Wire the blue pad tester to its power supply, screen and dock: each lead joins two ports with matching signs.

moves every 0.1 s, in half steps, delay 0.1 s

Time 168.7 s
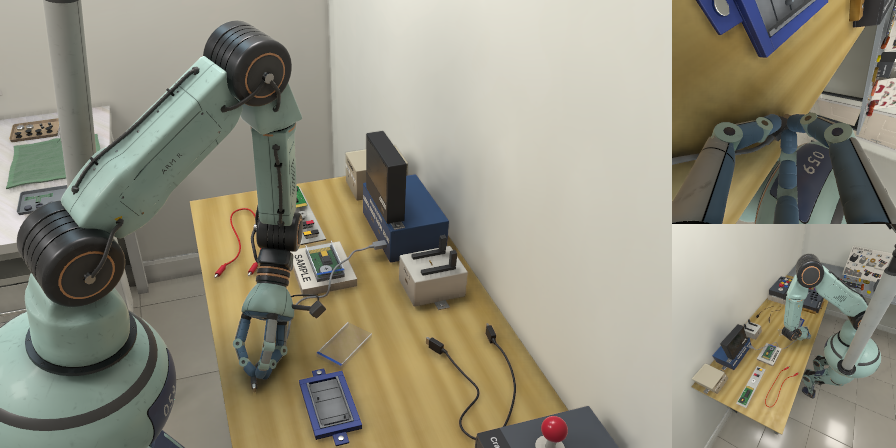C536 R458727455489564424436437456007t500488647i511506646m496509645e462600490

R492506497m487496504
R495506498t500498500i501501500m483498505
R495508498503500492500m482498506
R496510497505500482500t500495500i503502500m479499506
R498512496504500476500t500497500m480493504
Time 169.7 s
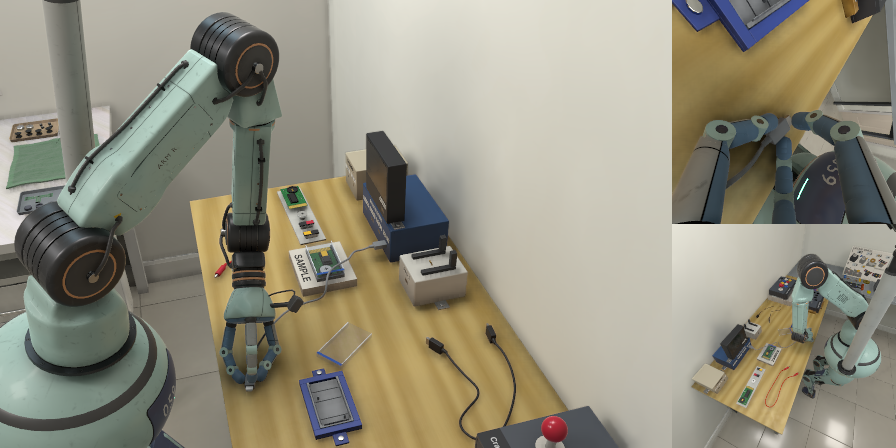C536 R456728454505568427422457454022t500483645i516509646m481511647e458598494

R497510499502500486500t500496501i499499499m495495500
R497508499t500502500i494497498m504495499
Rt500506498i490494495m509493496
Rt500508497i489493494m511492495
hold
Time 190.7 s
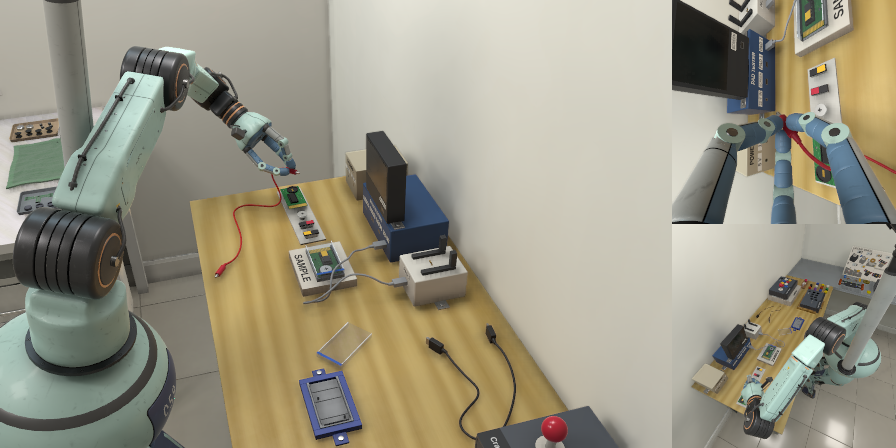C536 R469701587575557466448582525006t500490647i511505647m490505647e416623532

R551518534502450499500i481498491
R554528526500450500500m520496489
R553532519500452500500
R553536519500452500500i480498491m521496489
R554542517500452500500i480498490m521497488
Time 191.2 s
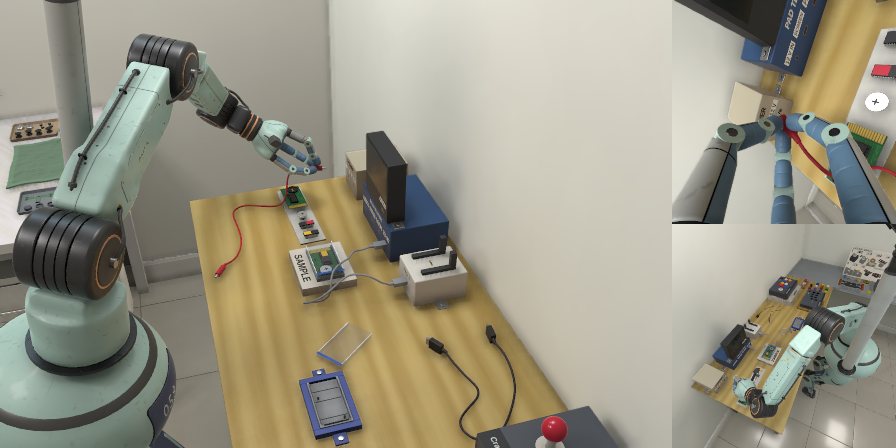C536 R483708596583556502444583499006t500490647i511505647m490505647e423617528

R548554513500462500500
R537566509502474499500
R525564506i479498490m522497488
R514550502501496502500i479498489
R506528499
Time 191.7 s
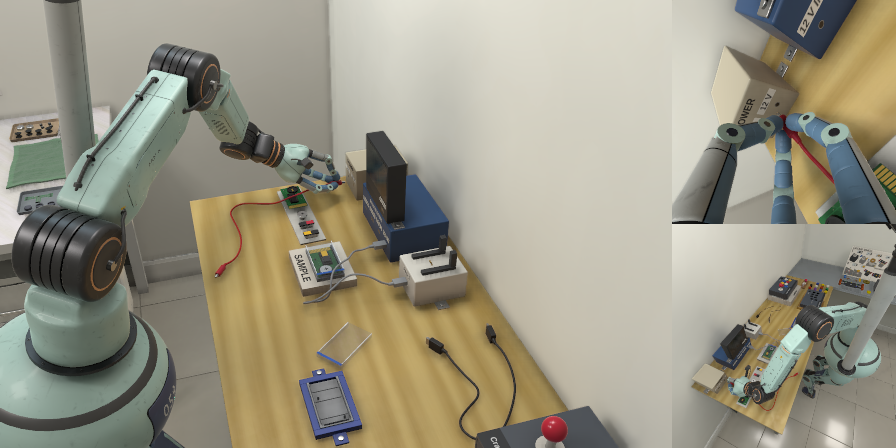C536 R491722599581556518445583487006t500490647i511505647m490505647e430624529

R504510498i478498489m522496487
hold
Ri478498488m523496487
hold
R500502500i477498488
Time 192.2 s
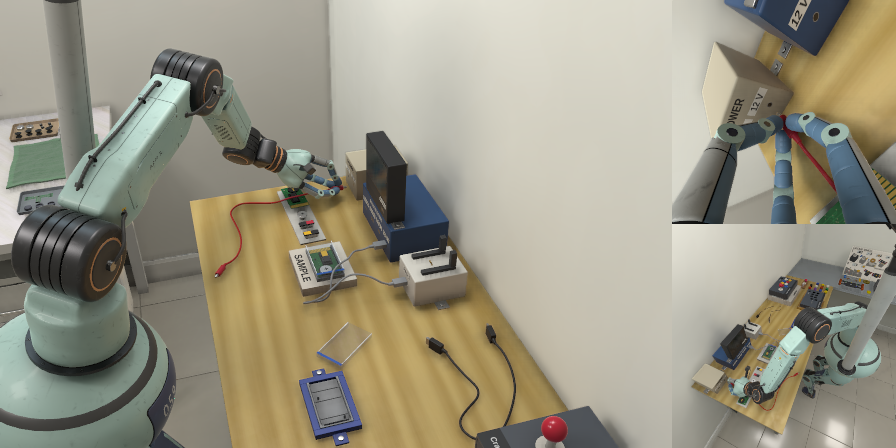C536 R492724599580557519445582487006t500490647i510505647m490505647e431624529

R499512498500496504500m523496486
R498522496497492508500m524496486
R497522495499494507500i477499487
R496518497t500495500i481501488m520499487
R497510499t500491500i485504489m515502488
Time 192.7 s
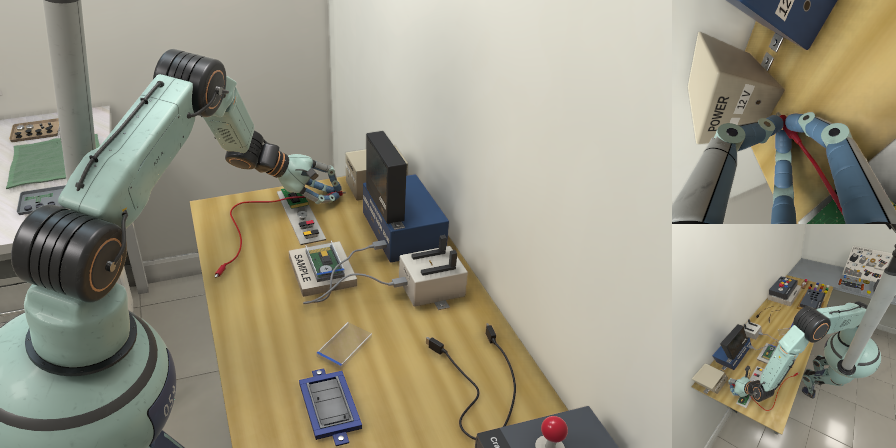C536 R491728599577560521442580485007t500489647i510505647m490505647e432625528

Ri486505489m514502488
R500500500i487504491m513502490
Ri489502493m512500492
Rm512500493
Ri490501495m511499494
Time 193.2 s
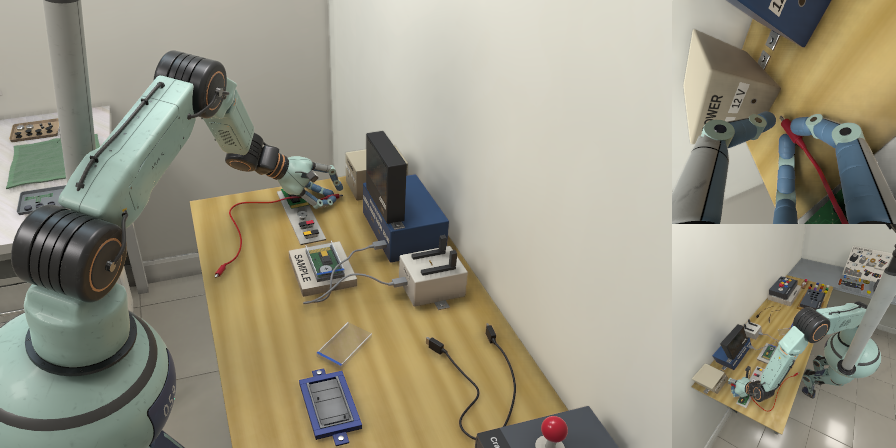C536 R491729599577560521442580485017t500481647i511511643m489510643e432625529

R500502500i491501497m510499496
R500506500m509499497
Ri492500498m508498497
Ri493500499m508498498
Ri495500500m506498499
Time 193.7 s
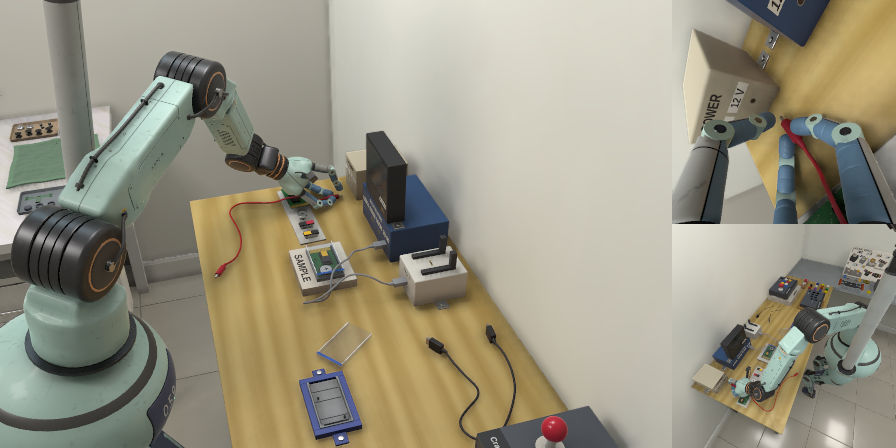C536 R491729599577560521442580485016t500481647i511510643m489510644e432626529

Ri496501500m506498499
Ri497501500m505499499
Ri498502501m504499499
Ri499502501m503500499
Ri500502501m502500499
R500504500i501503501m502500500
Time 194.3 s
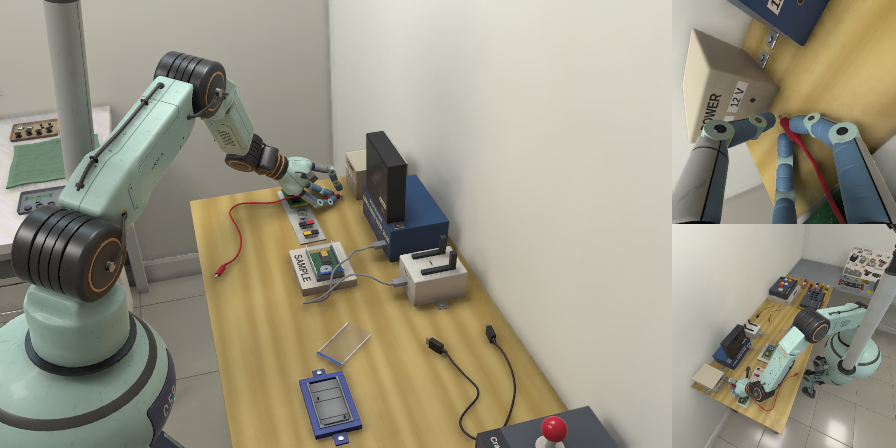C536 R491729599577560521442580485016t500481647i511508645m488509645e432626529

R489502496i502503502m501500500
R477498493t500503500i502502502m499500501
R480500494t500504498i498499499m502498499
R490502498500502500500t500505498i495496497m504497498
hold
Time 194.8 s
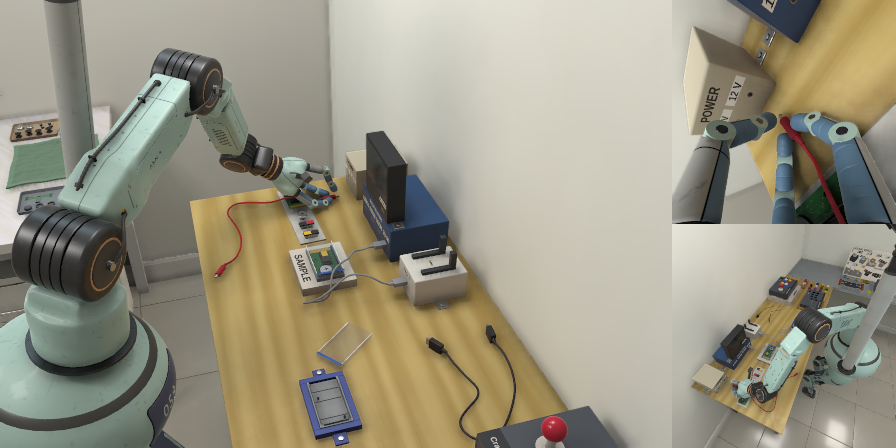C536 R488729598577560521442580485014t500484646i513508646m488507645e430624529

R500502500t500503499i495497498m505497498
hold
Rt500501500i496499499m504499499
Rm504499498
hold
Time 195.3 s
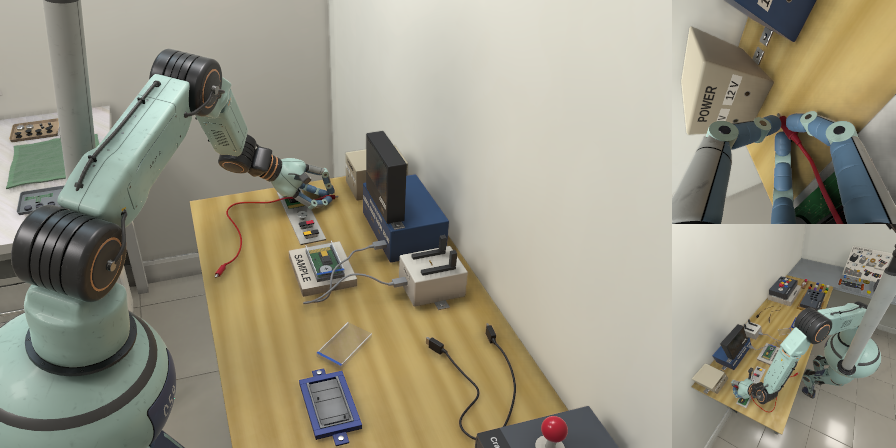C536 R487729598577560521442580485009t500488644i511505645m488505645e430625529

hold
hold
hold
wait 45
R500498500
hold
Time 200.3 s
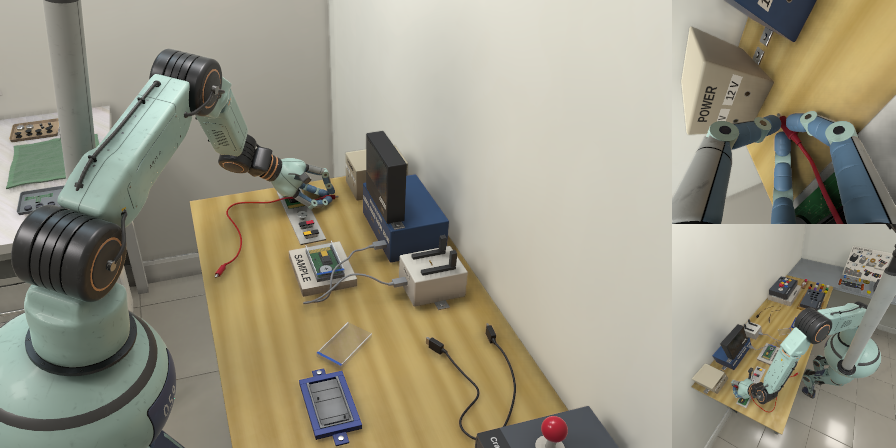C536 R487729598577560521442580485009t500488645i512505645m488505645e430625529

R500496500
R500492500
R500486500
R500480500
R500478500
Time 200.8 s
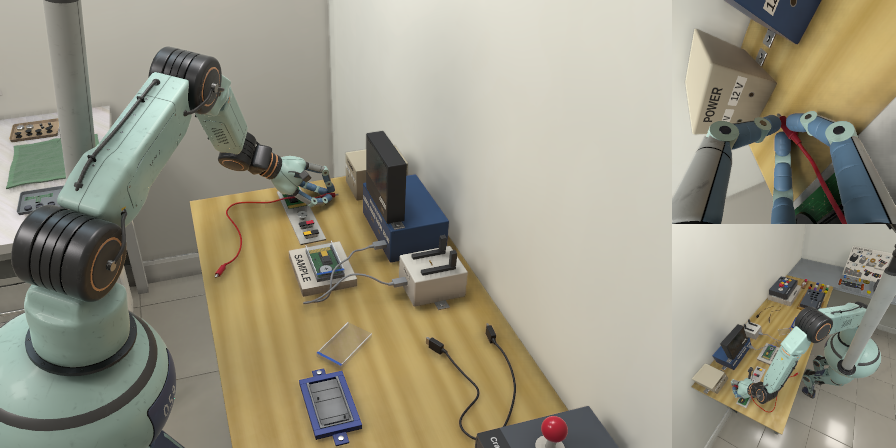C536 R487727598577560521442580485009t500488645i512505645m488505645e430622528

R500478500
R500480500
R500486500
R500492500
hold
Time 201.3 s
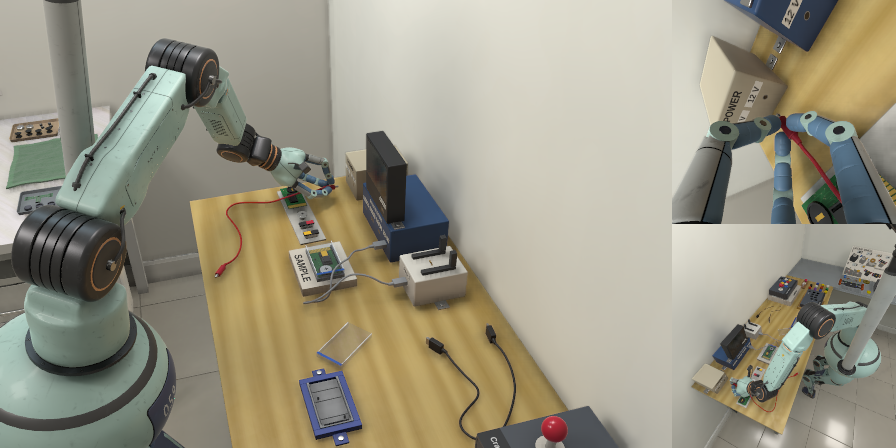C536 R487722598577560521442580485009t500488645i512505645m488505645e430619527

hold
hold
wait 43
R517520503
R530536508500498500500
R526536508
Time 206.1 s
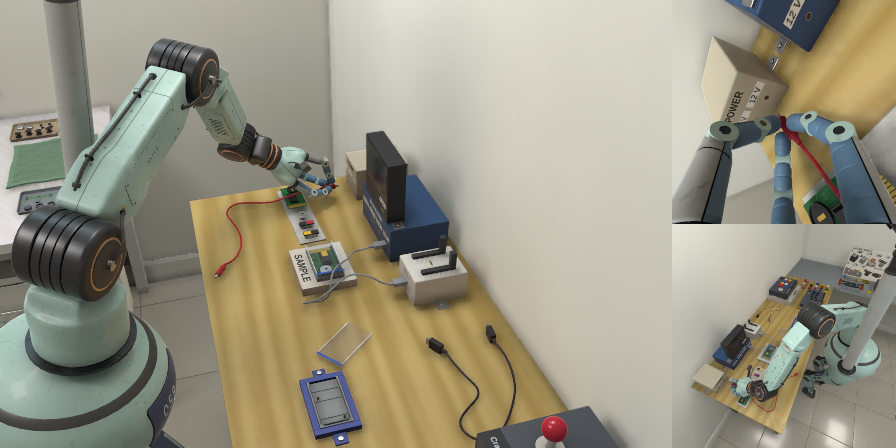C536 R490724598577560521442580485009t500488645i512505645m488505645e432623528

R512522503
Rt500499500i498501499m502501499
R500500500t500496502i502503501m498503501
R503498501t500494502i505504502m496504502
R503498501i505504502m496504502
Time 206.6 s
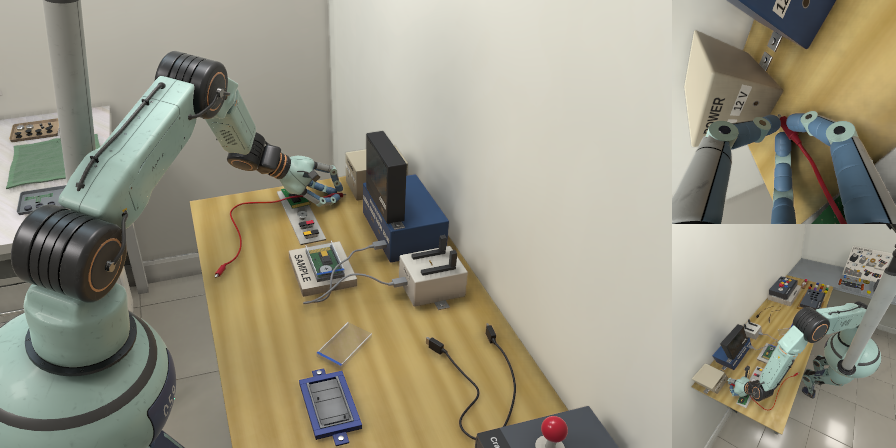C536 R492728599577560522442580484013t500485646i513507646m487507645e433626528

R500498500i503503501
R497498499i501501500m498501500
R490500498m499500500
R485502496
R488502497
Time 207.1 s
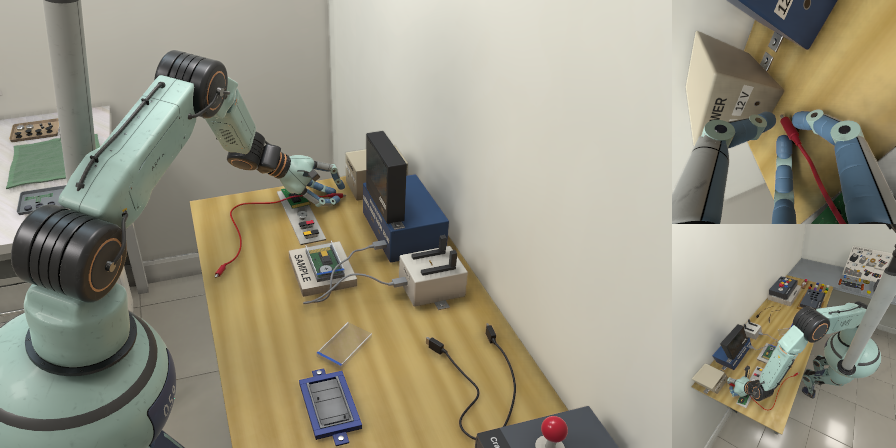C536 R491728599577560522442580485021t500481647i516509647m484510647e432625528

R492500497
hold
hold
R500502500
hold
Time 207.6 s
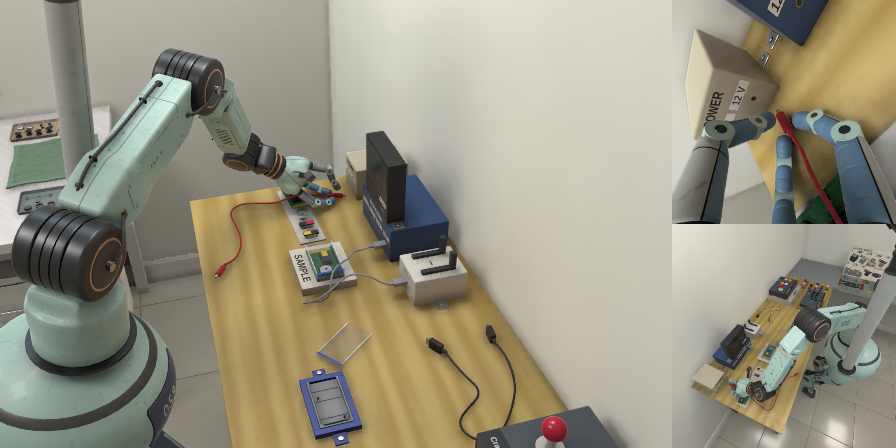C536 R490728598577560522442580485021t500481647i516509647m483509647e431624529

hold
R498500501
R498502501500498500500t500501500i499500500m501499500
Rt500504499i495497498m505497498
R500504500t500503500i497499500m503498500
Rt500503498i496498498m504498498
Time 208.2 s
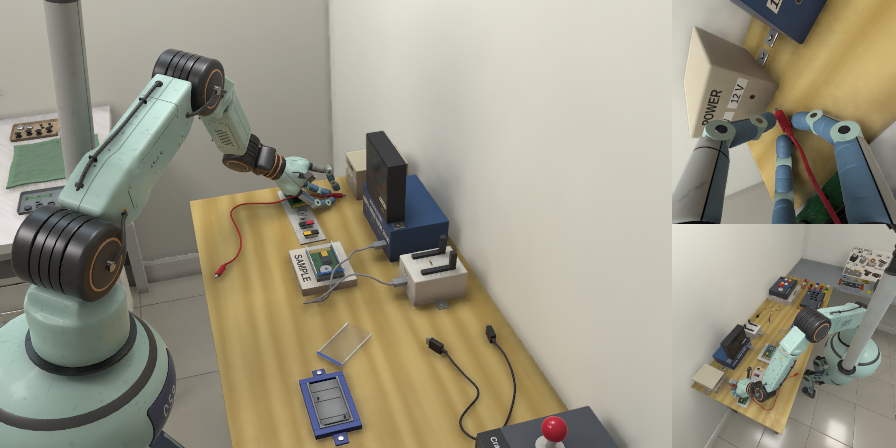C536 R489728598577560522442580484016t500484646i514508646m486508646e431625529

Rt500505498i494497497m506497497
Rt500501499i499499499m502499499
Rt500503500i496498499m504498499
Rt500502500i497498499m503498499
hold
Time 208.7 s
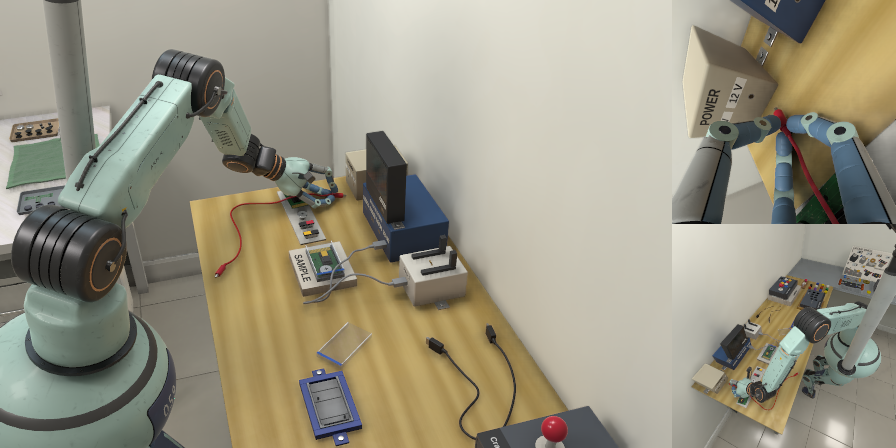C536 R489729598577560522442580484008t500488645i510506645m490506645e431625529

Rt500502499i496498498m504498498
hold
Rt500502499m504499499
hold
R500498500
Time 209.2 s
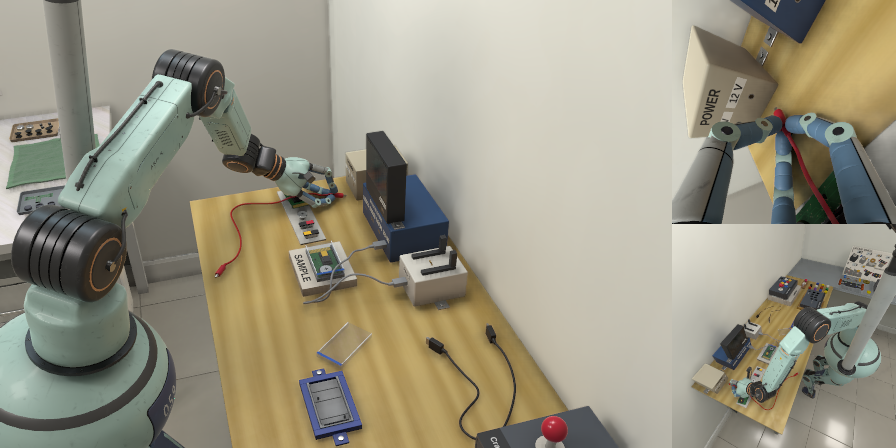C536 R489729598577560522442580484006t500489645i510505644m490505645e431625529

R500496500
R500494500
R500488500i496499499
R500484500
R500480500
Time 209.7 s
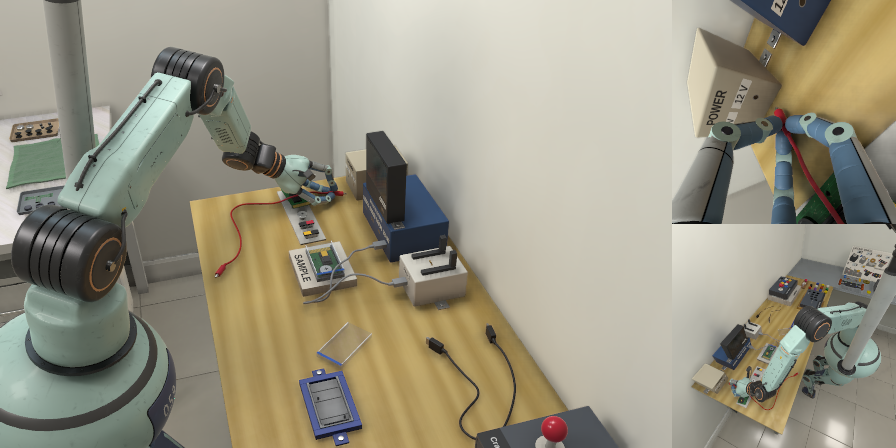C536 R489726598577560522442580484006t500489645i510505645m490505645e431623528

R500478500m504498498
R500478500
R500482500
R500488500
Rm504499498
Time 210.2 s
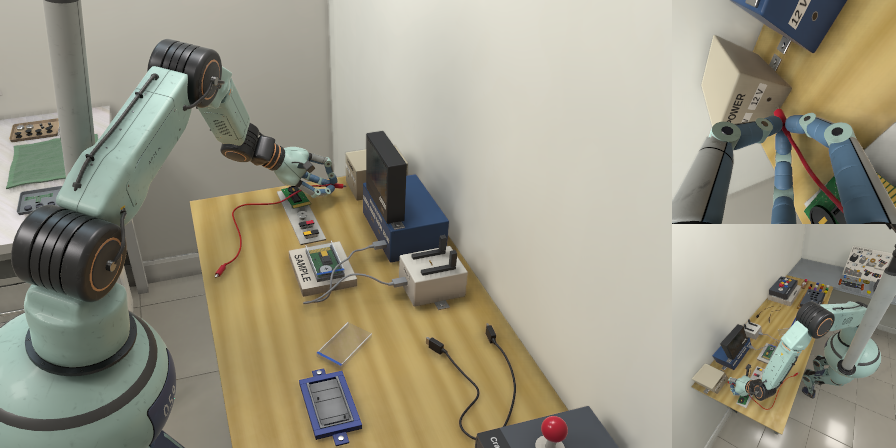C536 R489721598577560522442580484006t500489645i509505645m490505645e431619527

hold
Rt500501500
R502502499499500498500
R505506502501500488500i496498498
R510510502505500478500
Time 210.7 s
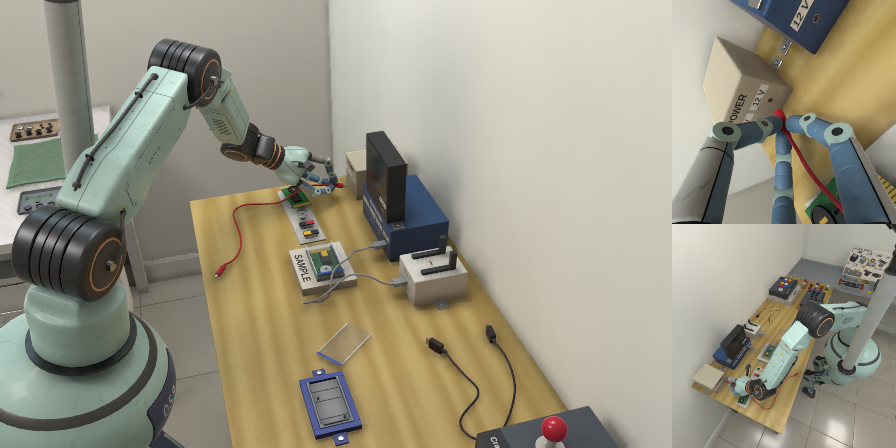C536 R490722598579557522445582484006t500489645i510505645m490505645e431621527

R510512502507502472500
R510510502506502475500
R505506502504500485500i496499498
hold
R500500500501500497500
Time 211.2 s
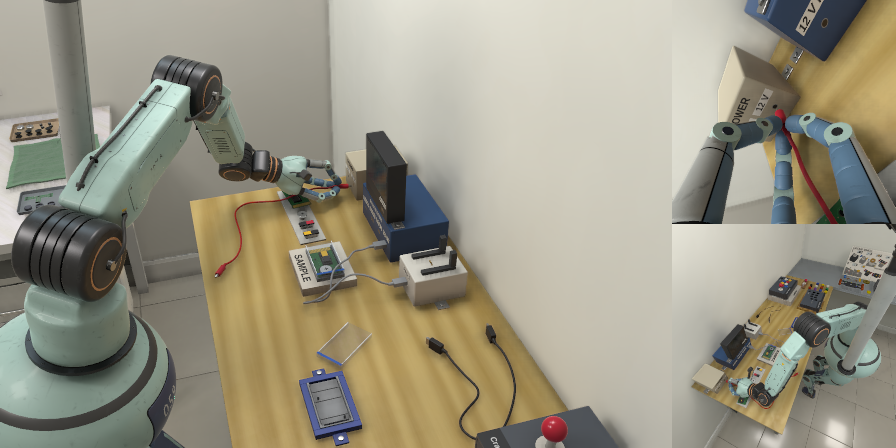C536 R492723599587543524459590488006t500489645i509505645m490505645e430628530

hold
hold
R503498501
R505496502500498500500
R505496502
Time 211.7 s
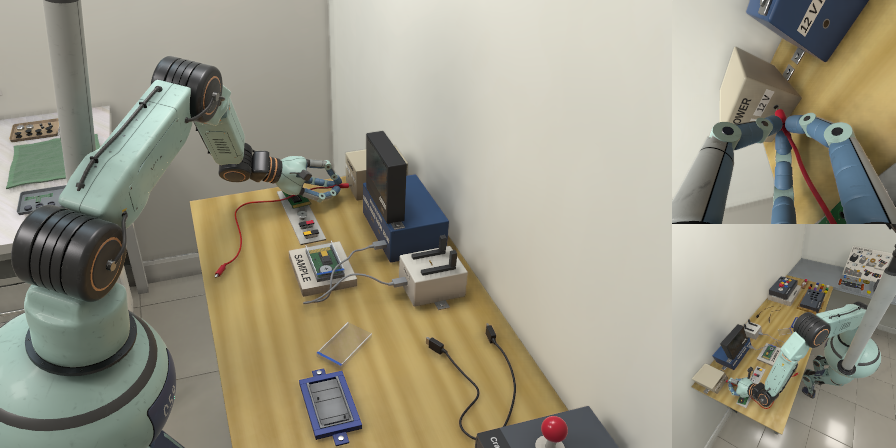C536 R493723599587542525460591488006t500489645i509505645m490505645e430628530

R505500502
R505504502
R505508502
R505506502
R504504500
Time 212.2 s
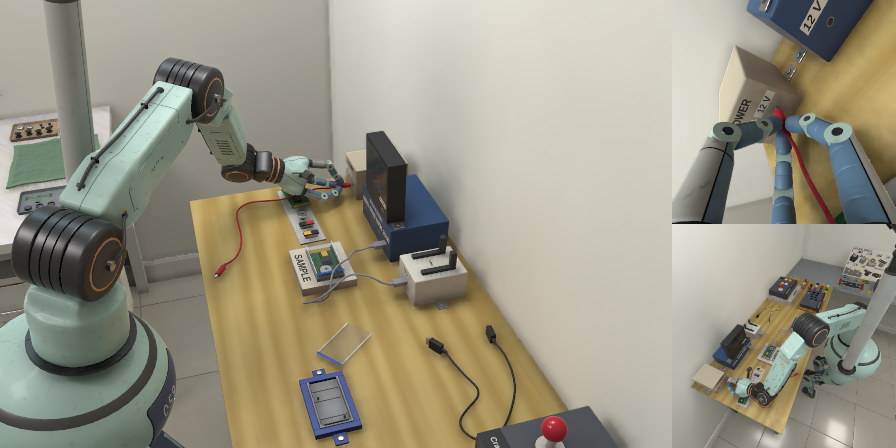C536 R494724600587542525460591488006t500489645i509505645m490505645e430629530

R504502500
hold
hold
hold
R504500500
R507500501
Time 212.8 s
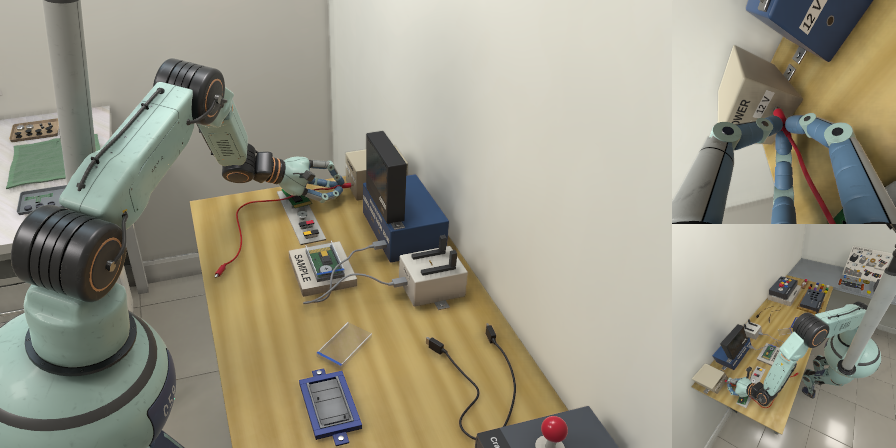C536 R494724600587542525460591488006t500489645i509505645m490505645e431630530

R510500502
R510500502
R512500501m505498498
R512500501
R512502503
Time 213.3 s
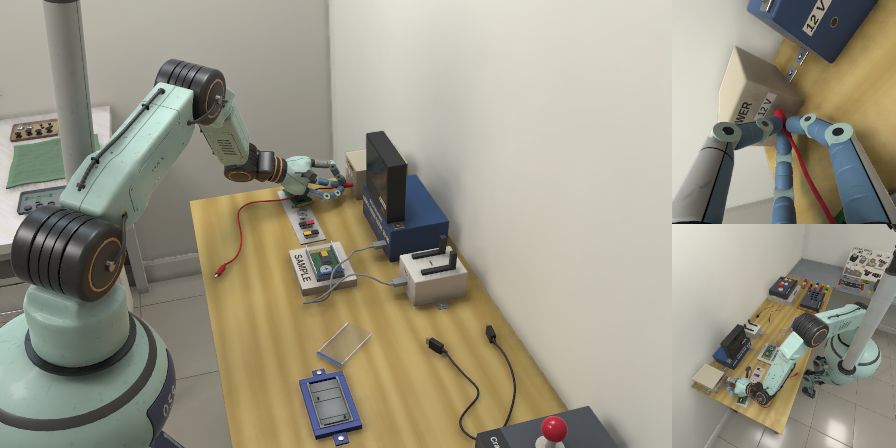C536 R495724600587542525460591488006t500489645i509506645m491506645e431630530

R512502503
R512500503m504498498
R515498504i496497498
hold
Ri496496498
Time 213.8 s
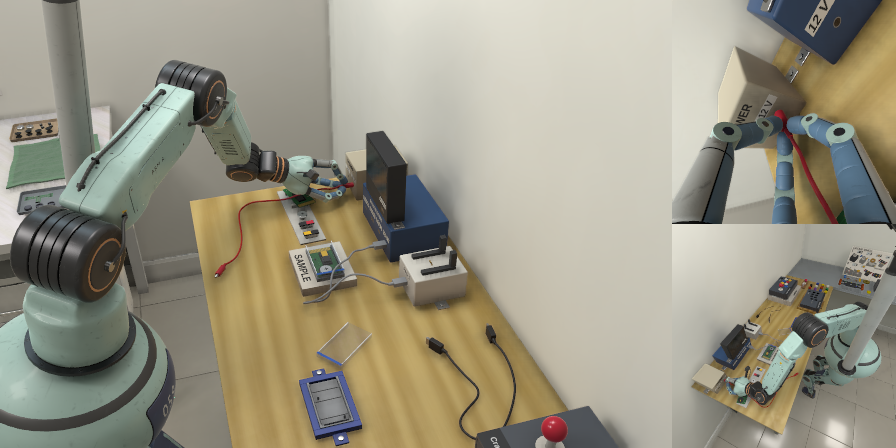C536 R496724600587543525459591488006t500490645i510507644m491507644e432630530

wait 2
R507500501
R502500499
R502500499
Ri497497499m503498499
Ri499499500m501499500
Rt500499500i501501500m499501500
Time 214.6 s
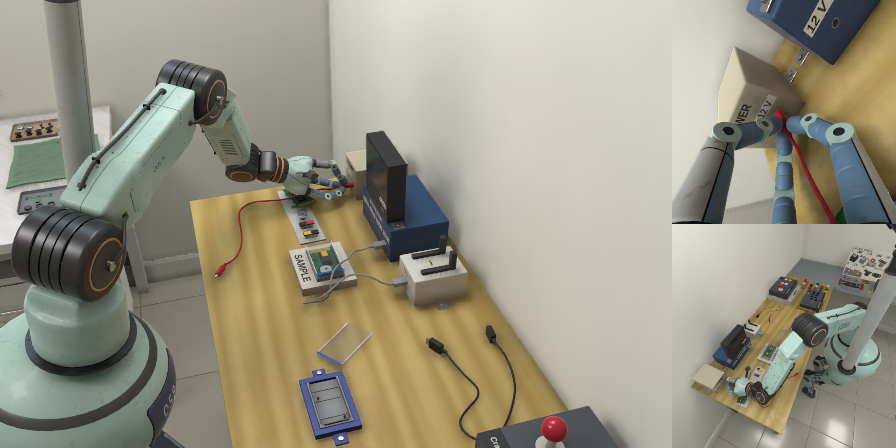C536 R496724600587542525460591488007t500489645i510507645m490506645e432630530

Rt500497500i503502500m497502500
Rt500496500i503502500
R503500501
hold
Ri500499500
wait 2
R498500501t500498501i501501501m498500501
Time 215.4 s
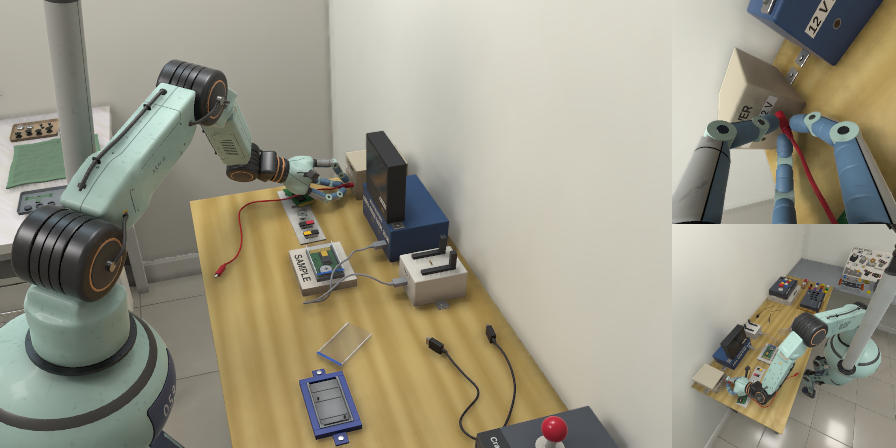C536 R496724600587542525460591488014t500485645i513508645m487508645e432630530

R495498498
R489496496t500498501
R482482495t500498501i502501501m498501501
R475470494i502501501
R475464494t500498501i502501501
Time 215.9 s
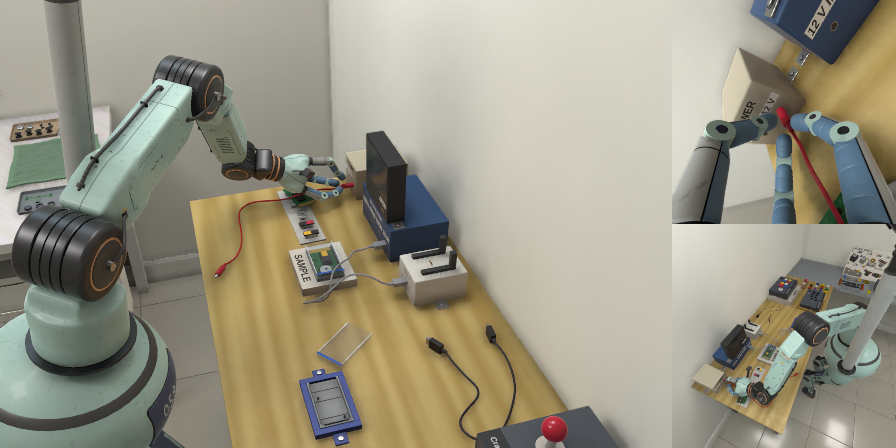C536 R492720599587542525460591488019t500483646i514509646m485509646e430626530

R480468494i502500500m499501500
R488480497t500499500
Ri501500500
hold
hold
R490482493500502500500t500503499i498499499m502498499
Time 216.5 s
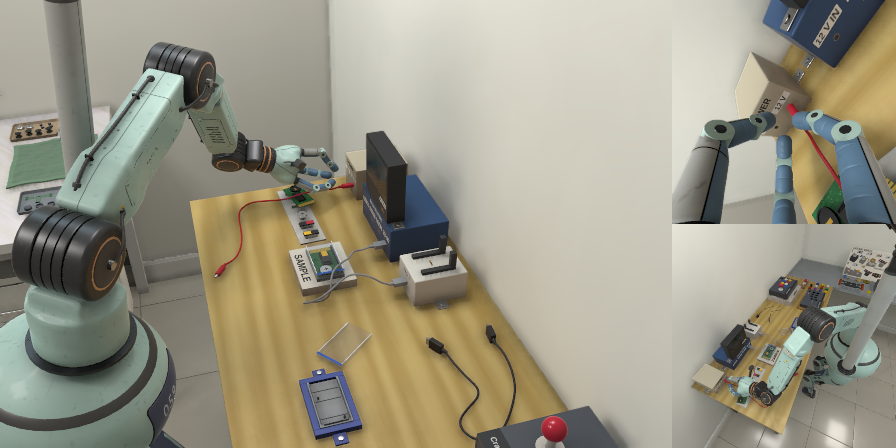C536 R489716598587542525460591488021t500481647i516509646m484510646e428621529

R478462486501506502500t500506498i494496497m506496497
R465454472504524503500t500502499i498499499m501499499
R454458458504542503500t500498501i501501501m499501501
R450470450504556505500
R452484449503560507500
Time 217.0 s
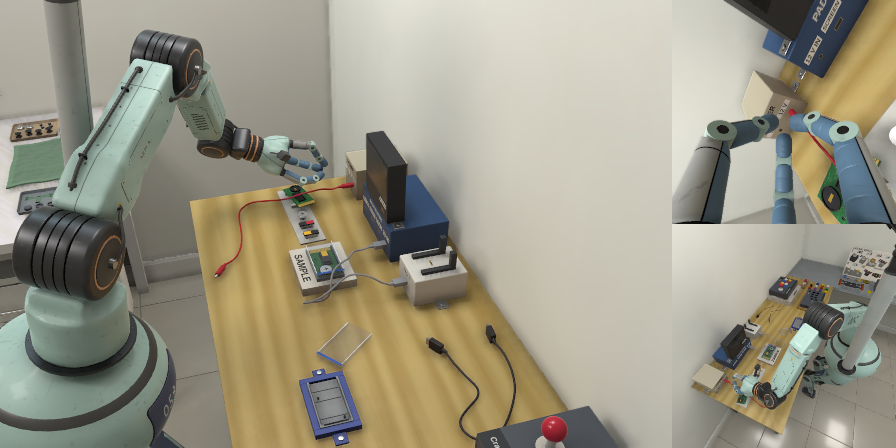C536 R481706591590543507457590500017t500483646i514508646m486508645e421615528

R454492449503562507500
R454492449504564505500
R456494448504564505500
R456496448505564506500
R457496450505562506500
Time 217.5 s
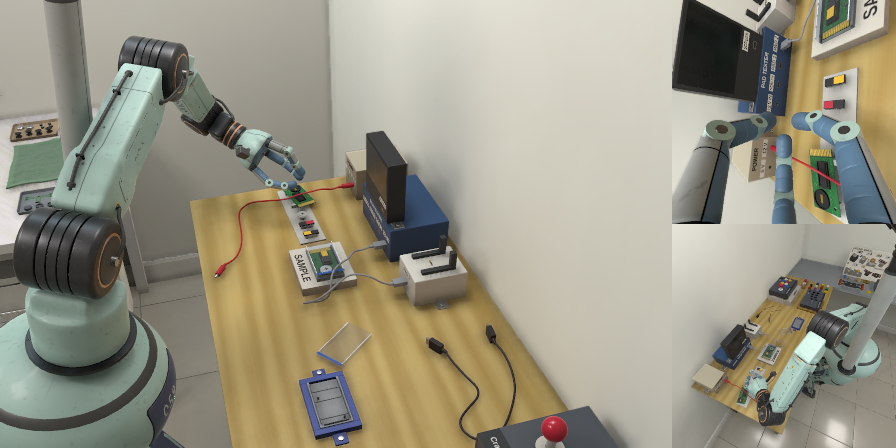C536 R469704575578549460460587528019t500482647i515509646m485509646e417620531

R458498447503564507500
R460502448503564505500
R460506448504562505500
R459510446505562506500
R460514443505564506500
